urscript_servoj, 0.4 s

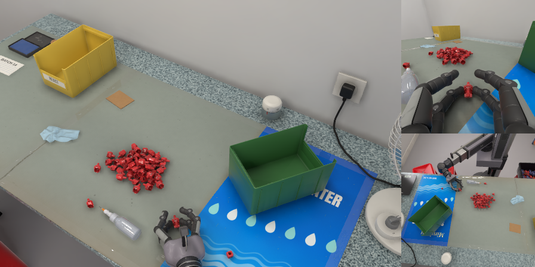R joints -48 66 65 76 -89 1, 282 619 26, -71 66 -24, 68 73 -1, 28, tips 18 -24 147, 18 20 146, -18 15 146, -18 -15 147. Torso joints 508. Camera 630 196 899, -38 58 -72, 84 55 0
servoj([-0.8424, 0.066, 0.065, 1.3294, -1.5488, 0.0108])
rq_move(199)
set_thumb([0.018, -0.024, 0.147])
set_index([0.018, 0.020, 0.146])
set_middle([-0.018, 0.015, 0.146])
set_ring([-0.018, -0.015, 0.147])
set_torso([0.508])

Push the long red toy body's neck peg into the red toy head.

servoj([-0.8424, 0.066, 0.065, 1.3285, -1.5487, 0.0108])
rq_move(169)
set_thumb([0.018, -0.029, 0.147])
set_index([0.018, 0.030, 0.146])
set_middle([-0.018, -0.001, 0.140])
set_ring([-0.018, 0.002, 0.140])
